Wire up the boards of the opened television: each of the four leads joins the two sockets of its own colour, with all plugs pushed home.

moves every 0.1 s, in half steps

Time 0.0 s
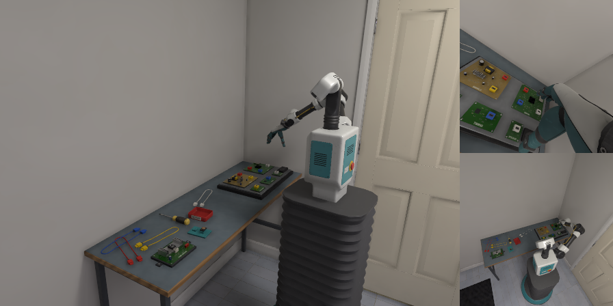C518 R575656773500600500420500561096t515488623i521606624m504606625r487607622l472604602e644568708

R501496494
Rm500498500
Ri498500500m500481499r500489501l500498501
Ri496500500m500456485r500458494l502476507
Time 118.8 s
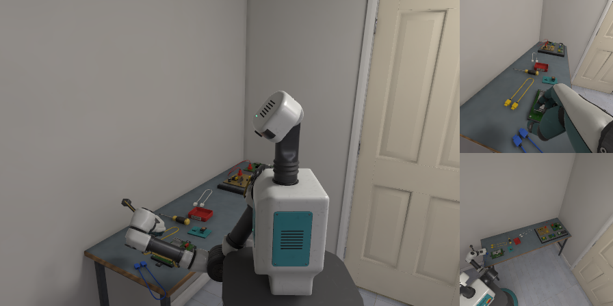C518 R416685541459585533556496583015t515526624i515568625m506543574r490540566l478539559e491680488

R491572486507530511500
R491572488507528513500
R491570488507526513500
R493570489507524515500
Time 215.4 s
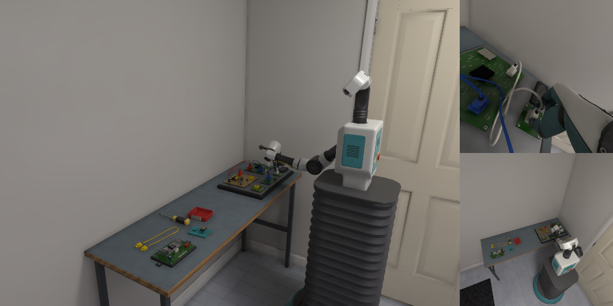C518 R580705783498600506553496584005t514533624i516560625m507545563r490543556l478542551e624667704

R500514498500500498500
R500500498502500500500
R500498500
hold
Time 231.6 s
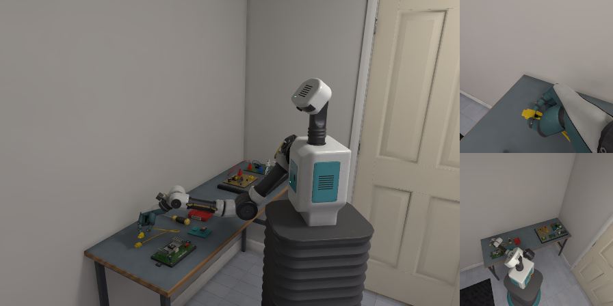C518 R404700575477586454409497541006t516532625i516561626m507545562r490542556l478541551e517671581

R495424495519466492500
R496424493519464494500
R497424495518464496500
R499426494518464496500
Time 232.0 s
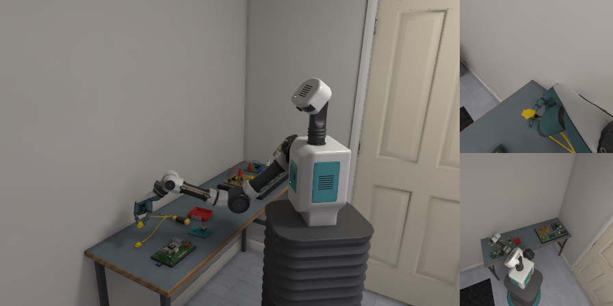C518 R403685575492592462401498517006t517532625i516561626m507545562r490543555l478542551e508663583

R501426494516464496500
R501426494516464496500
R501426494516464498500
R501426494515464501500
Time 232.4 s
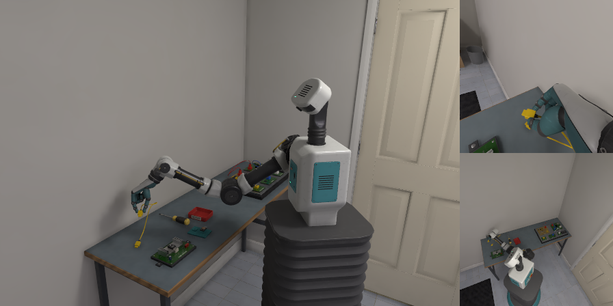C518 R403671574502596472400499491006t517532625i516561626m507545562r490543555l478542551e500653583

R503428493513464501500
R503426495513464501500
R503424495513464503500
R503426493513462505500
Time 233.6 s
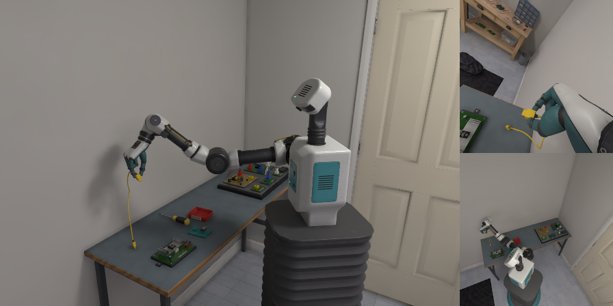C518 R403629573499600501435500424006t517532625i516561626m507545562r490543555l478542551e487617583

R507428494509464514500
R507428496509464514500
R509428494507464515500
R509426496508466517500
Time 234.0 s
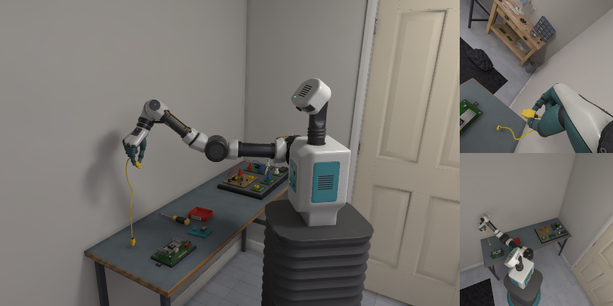C518 R404615572488599505457500410006t517532625i516561626m507545562r490543555l478542551e486603583

R511434495508470517500
R511442495507472515500
R509458496505480511500
hold
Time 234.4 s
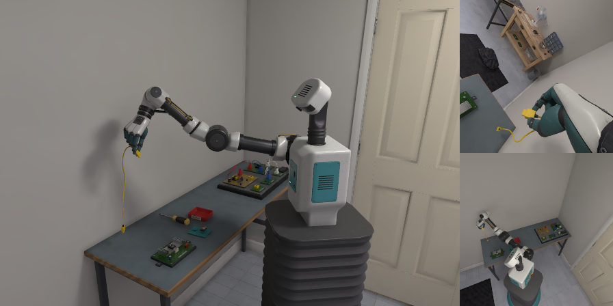C518 R405603572477597507475501403006t517532625i516561626m507545562r490543555l478542551e487593583

R503492497500498502500
hold
hold
hold
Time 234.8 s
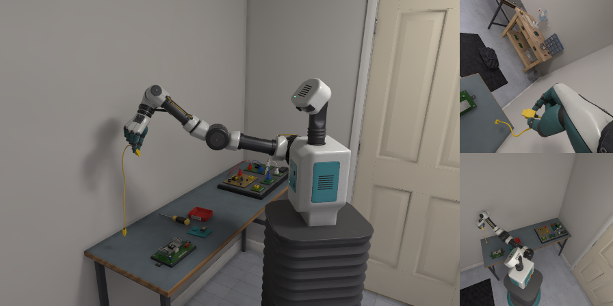C518 R404603572476597507476501403006t517532625i516561626m507545562r490543555l478542551e487593583

hold
R505498497
hold
R505498497
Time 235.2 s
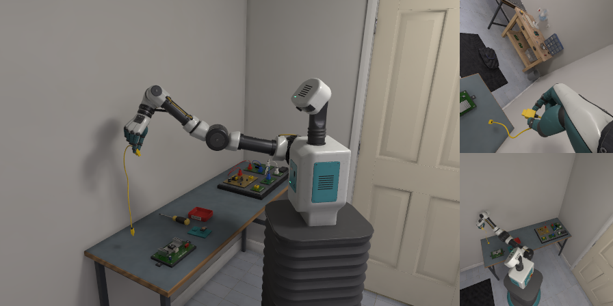C518 R405603572477597507475501403006t517532625i516561626m507545562r490543555l478542551e487593583

hold
hold
hold
hold
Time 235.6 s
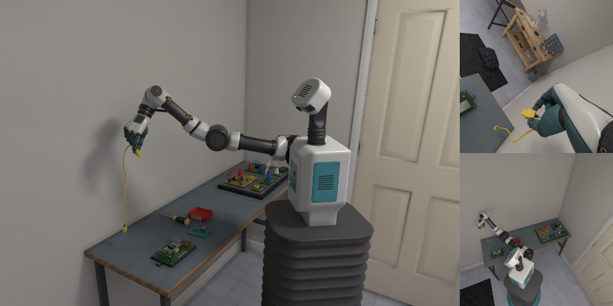C518 R405603572476597507475501403006t517532625i516561626m507545562r490543555l478542551e487593583

B499499500
B497496499
B493492497
B490487496
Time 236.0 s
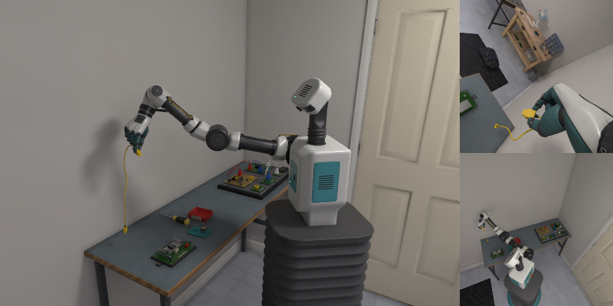C518 R405603573477597507475501403006t517532625i516561626m507545562r490543555l478542551e488594585

B486483495
B483480494
B480477492
B478473491
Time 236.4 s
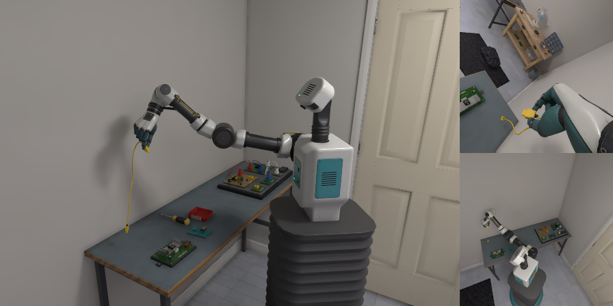C518 R412603586477597507473501404006t517532625i516561626m507545562r490543555l478542551e495594595

B475470490
B472467490
B471466489
B469463488
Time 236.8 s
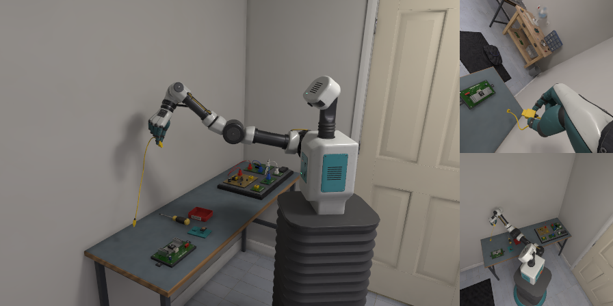C518 R423603605477597508471501404006t517532625i516561626m507545562r490543555l478542551e506594612

B467461488
B466460488
B466460487
B466459486
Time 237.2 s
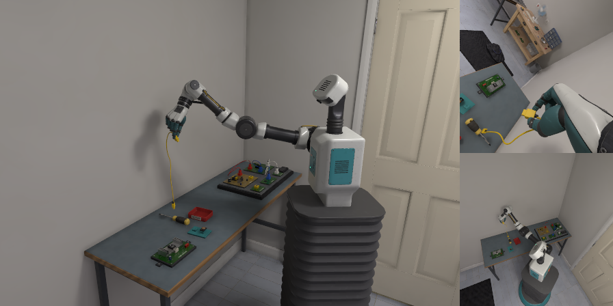C518 R438603628477597508467500406006t517532625i516561626m507545562r490543555l478542551e521594632

B465458486
B465459487
B466460487
B467461488
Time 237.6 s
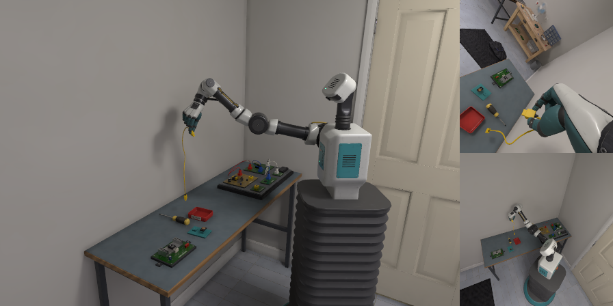C518 R452603649477597509464501407006t517532625i516561626m507545562r490543555l478542551e537593652

B468462488
B469464489
B472467489
B474469490
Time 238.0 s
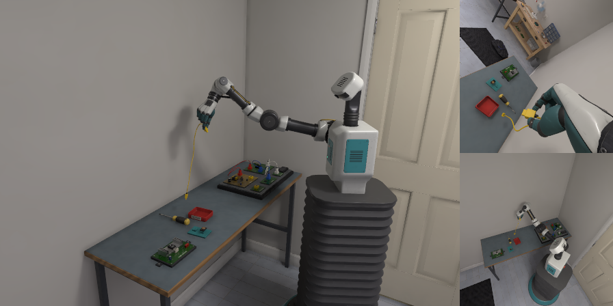C518 R469603672478597510461500408006t517532625i516561626m507545562r490543555l478542551e552593670

B476471491
B479474492
B482478493
B485482494
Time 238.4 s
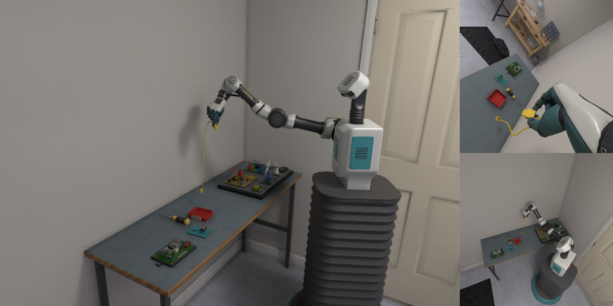C518 R480603687478597511458501409006t517532625i516561626m507545562r490543555l478542551e563593682

B488486496
B491490497
B495494498
hold
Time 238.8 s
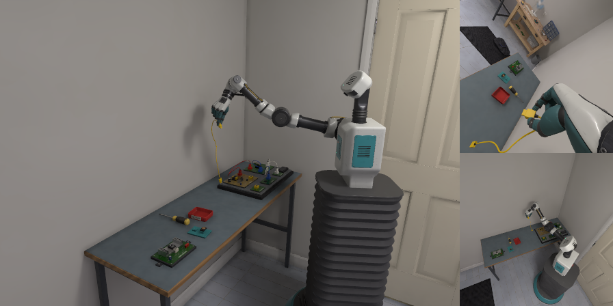C518 R485603692478597511457501410006t517532625i516561626m507545562r490543555l478542551e568593687

hold
hold
hold
hold
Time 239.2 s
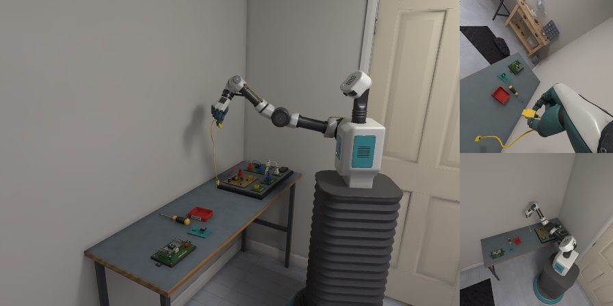C518 R485603692478597511457501410006t517532625i516561626m507545562r490543555l478542551e568593687

hold
hold
hold
hold
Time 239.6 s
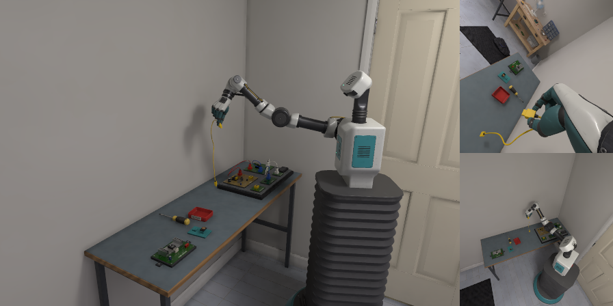C518 R485603693478597511457501410006t517532625i516561626m507545562r490543555l478542551e568593688

hold
hold
hold
hold
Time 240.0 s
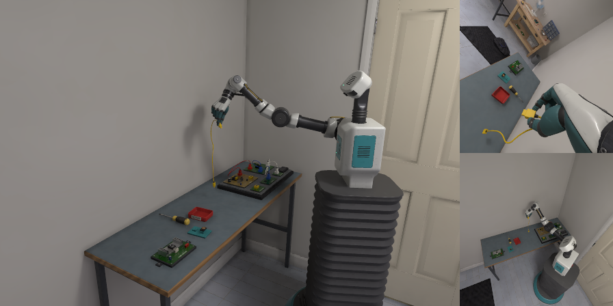C518 R485603693478597511457501410006t517532625i516561626m507545562r490543555l478542551e568593688

hold
hold
R502516500497500503500
R502538502493500504500
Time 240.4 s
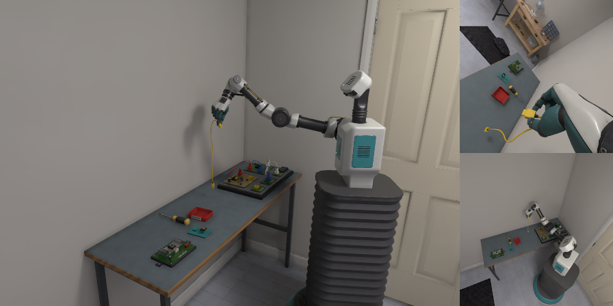C518 R485604693477597510457500410006t517532625i516561626m507545562r490543555l478542551e567595688

R503558503491500504500t502518494i502481493
R507564505489500507500t502517495i502483494
R512568508490500509500
R519570510490502510500t501518494i503481493
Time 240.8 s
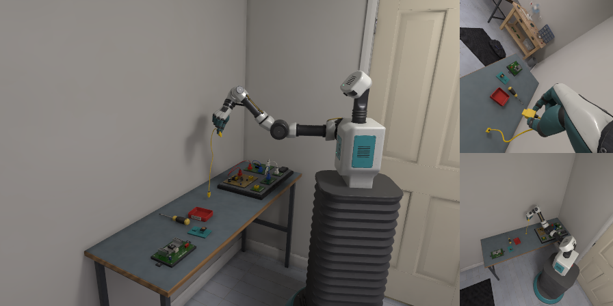C518 R485617694473596504457492410006t517532625i515561626m507545562r490543555l478542551e568614692

R525568511492502512500t501517494i503483494
R532568513492504512500
R537566516492504512500
R543564519492504512500
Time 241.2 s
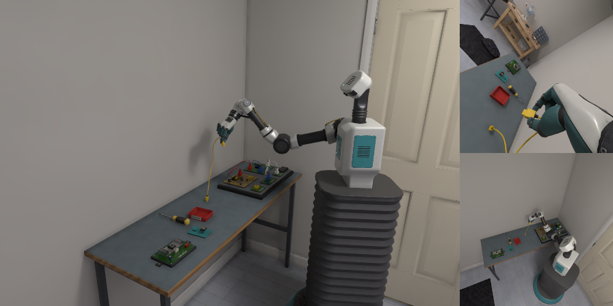C518 R491631697465594499456483412006t517532625i516561626m507545562r490543555l478542551e575636699

R552564523494504512500
R559560525497506513500t500518494i502481493
R566560528499508513500
R570556529501508512500t501517495i503483494
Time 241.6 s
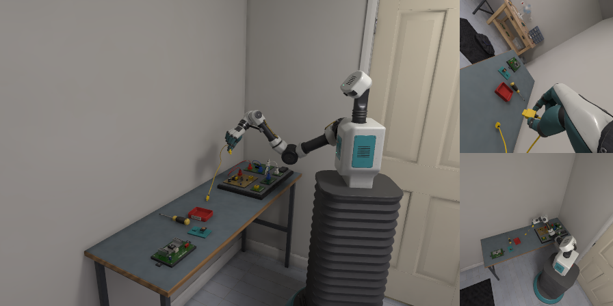C518 R501644703457590498454477414006t517532624i515561626m507545562r490543555l478542551e591654709

R575554530503508512500t501517495
R577550532505508511500
R577550530506508509500
R572548527508508506500t501519494i503481493
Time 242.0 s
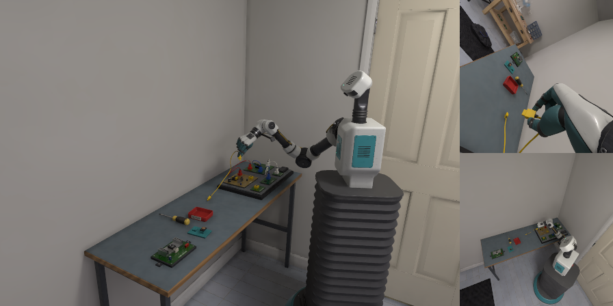C518 R516655710450586504451476416006t517532625i516561626m507545562r490543555l478542551e615663725

R567550526507508505500t500517495i502483494
R563550525507506503500t501518494i502481493
R558552522507504503500t501517495i502483494
R554556521509504502500
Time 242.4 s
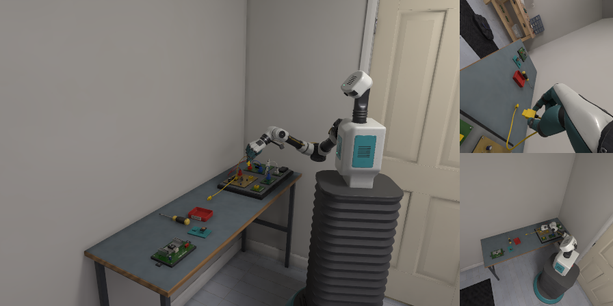C518 R529666715448585511448478417006t516532625i515561626m507545562r490543555l478542551e639658739

R550560519507504503500
R548564520507502503500
R545566518503500503500
R545566516503500505500
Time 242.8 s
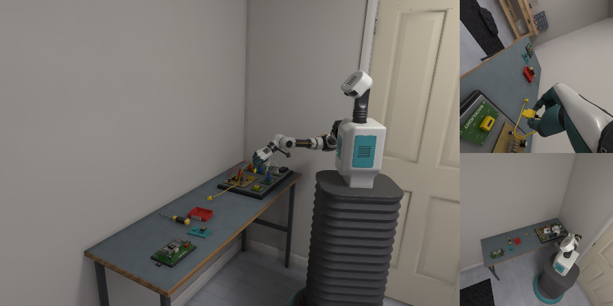C518 R539680720447583515447481417006t516532625i515561626m507545562r490543555l478542551e655644748

R545566516501500506500
R544566513499500506500
R529560510
R513550503
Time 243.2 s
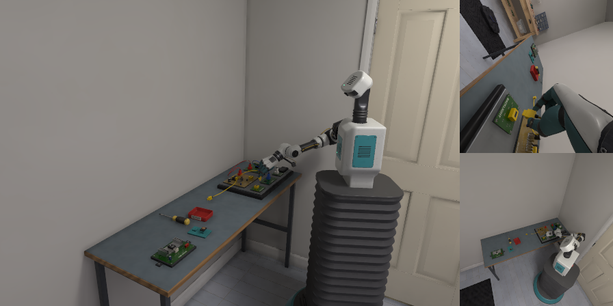C518 R547693723443581515448479417006t516532625i515561626m507545562r490543555l478542551e662637750

R502530498500500502500
hold
R500500498500500500500
hold
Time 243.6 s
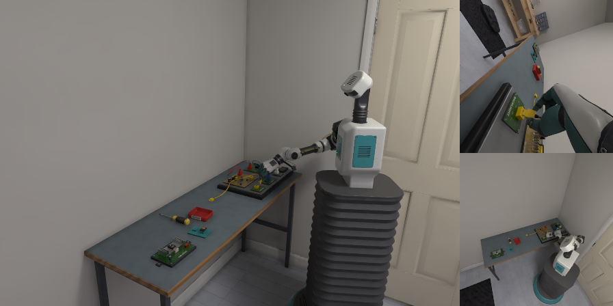C518 R548697724443580515448478417006t516532625i515561626m507545562r490543555l478542551e663644747

hold
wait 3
R497496497
R495496497
hold
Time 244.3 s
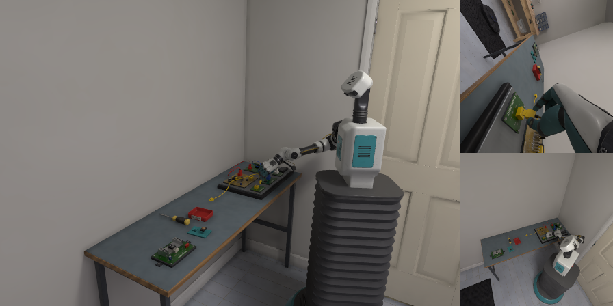C518 R547697724443581515448478417006t516532625i515561626m507545562r490543555l478542551e663644747

hold
hold
R490502494508496500500t500517494
R482506492514492499500i503484494
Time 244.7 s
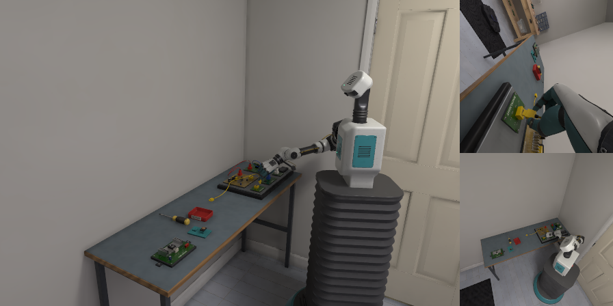C518 R547697724443581515448479417006t516532625i515561626m507545562r490543555l478542551e663647745

R477508489514492499500t500516495
R477508489510494500500
R478508493
R483506496
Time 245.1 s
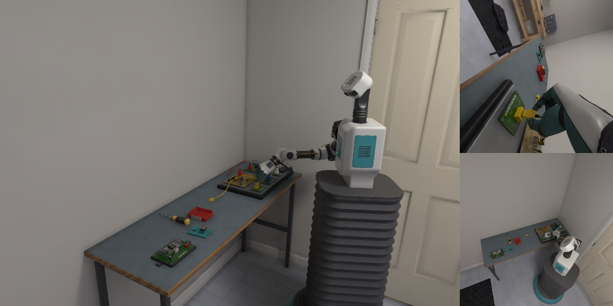C518 R542700722442579519452486413006t515532625i516561626m507545562r490543555l478542551e659659738

R488504501
R495502503
R501500506t502515495i502485495
R506502507502500500500t502516495i502483494
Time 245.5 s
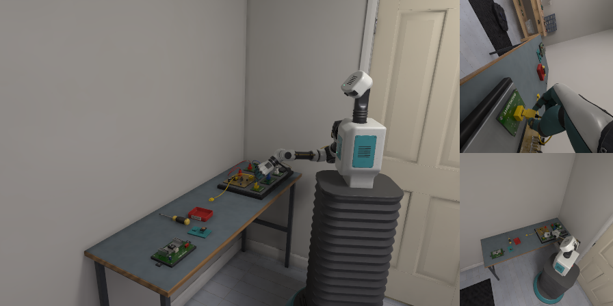C518 R541701723442579519452486413006t515532625i516562626m507545562r490543555l478542551e658661736

R504502501509500502500t503519494i503480493
R503502493518502506500t502516495i503483494
R504504489522502507500t502519494i504480493
R503504487522502507500t502521492i504477491
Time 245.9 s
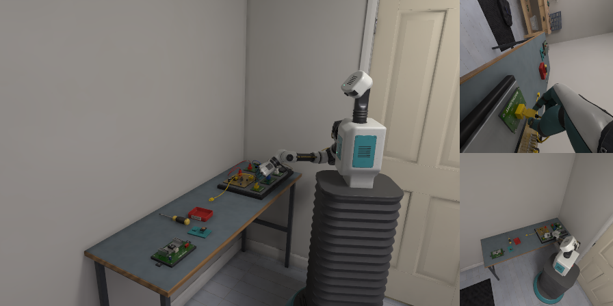C518 R542701723439575527452492413006t516533624i516562626m507545562r490543555l478542551e660664733

R504504491515500505500t502524490i504474489
R503504493506500501500t503527489i504471487
R500502498493502489500t504529488i504469486
R496498499484504477500
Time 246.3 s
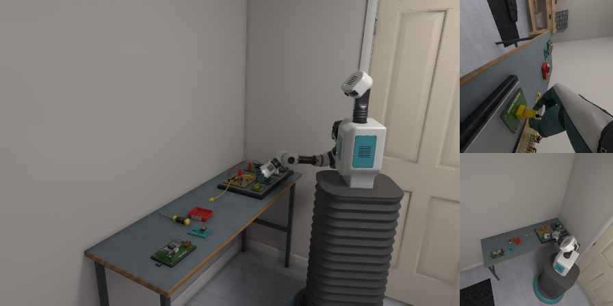C518 R542701722439573531452497412005t514533624i515562626m507545562r490543555l478542551e660667730

R496498499479506470500i506469486
R496498499478506468500
R498498498478504466500
R498498498478502466500
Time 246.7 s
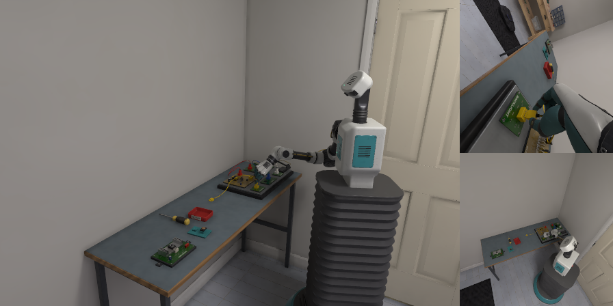C518 R542701722457588521448495415005t513533624i515562626m507545562r490543555l478542551e652665732

R496500501478502468500t507529488
R496500501478500468500
R496500501480498466500
R496500501480498468500
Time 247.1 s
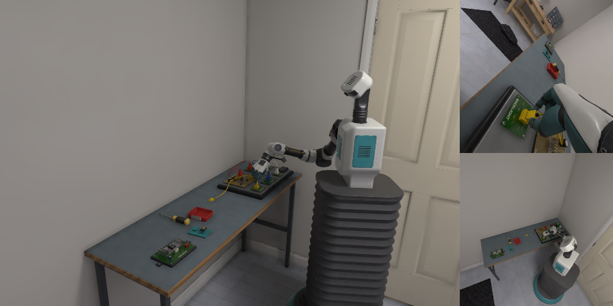C518 R542701722478597508447495416005t513533624i515561626m507545562r490543555l478542551e641666732

R498500498487498478500
Rt508529487i506470486
hold
R505502495
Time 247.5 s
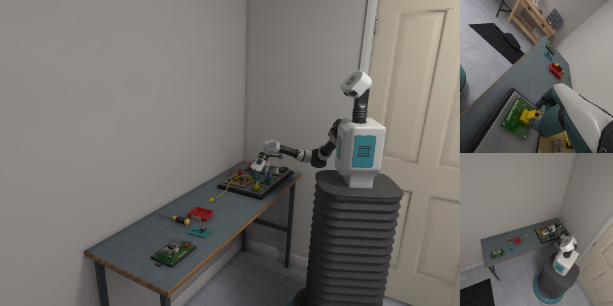C518 R541701722486599502447495415005t514533624i515562626m507545562r490543555l478542551e636666731

hold
hold
hold
R505506495503500503500t508533485i507466483
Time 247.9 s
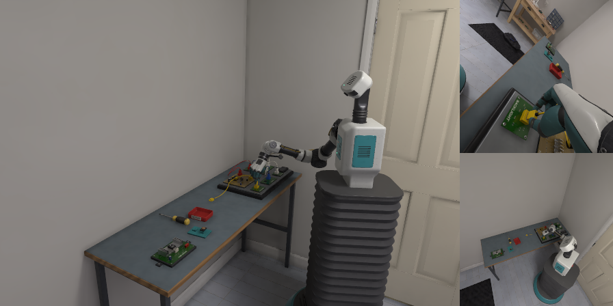C518 R541701722486599503447495415005t514533624i515562626m507545562r490543555l478542551e636666730

R507508494506500509500t509536482i508463480
R509512494504500507500t509537482i508462480
R507516496t509537481i508462479
R503532497t505537481i508461478
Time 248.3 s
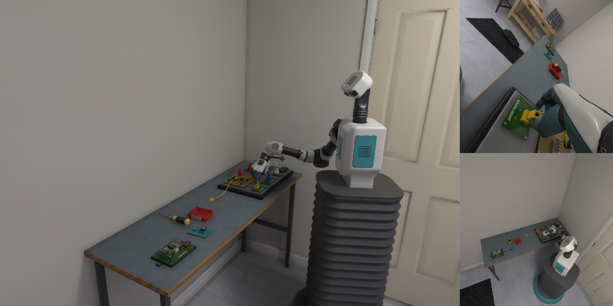C518 R542702722481598505447494415005t514534624i515562626m507545562r490543555l478542551e639666731

R504548499500500498500
R504542499
R504534499
hold
